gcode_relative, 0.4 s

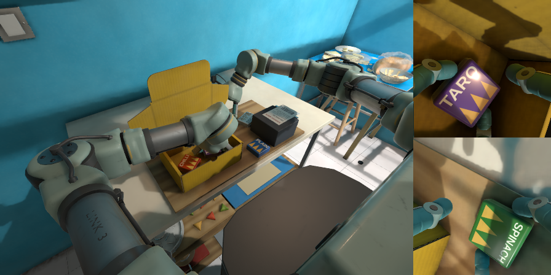R 618 -162 41, 8 57 -82, -12 -81 -58, 72, tips 0 -44 147, 38 22 147, -38 22 147. L 497 -54 46, 50 -28 -82, 71 -41 57, 61, tips 0 37 145, 35 -17 146, -35 -17 146. Base. Camera 110 213 503, 62 -40 -67, -56 -83 -3

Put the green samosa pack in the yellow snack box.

T1 G91 G1 X0.3 Y-0.1 Z1.7 A0.0 B0.0 C0.0 S48.9
T1 M100 (thumb) 0.0 4.0 -1.0
T1 M100 (index) -6.8 -4.4 -1.8
T1 M100 (middle) 6.8 -3.5 -1.8
T2 G91 G1 X-0.9 Y0.6 Z9.2 A0.0 B0.0 C0.0 S86.1
T2 M100 (thumb) 0.0 8.7 1.0
T2 M100 (index) 11.1 -6.2 1.0
T2 M100 (middle) -10.4 -5.6 1.5
